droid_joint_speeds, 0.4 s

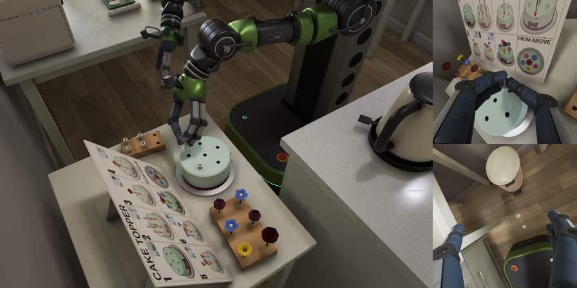R joints -3 -8 92 54 -54 90, 512 -112 28, 36 13 -92, -36 -89 -27, 126, tips 0 -75 146, 12 74 147, -12 74 147. L joints -9 2 94 -6 -54 102, 618 239 124, 52 62 -59, 43 -78 -45, 0, tips 0 9 144, 12 -5 144, -12 -11 147. Torso joints 560. Base. Camera 830 725 730, -34 -55 -77, -85 53 0

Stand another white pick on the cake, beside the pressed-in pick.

[0.00, 0.00, 0.00, 0.00, 0.00, 0.00, 0.00, 0.000, 0.000, 0.000, 0.000, 0.000, 0.000, 0.000, 0.000, 0.000, 0.01, -0.01, 0.00, 0.00, 0.01, -0.01, 1.00, 0.000, 0.000, 0.000, 0.000, 0.000, 0.000, 0.000, 0.000, 0.000, 0.000, 0.000, 0.000, 0.000]
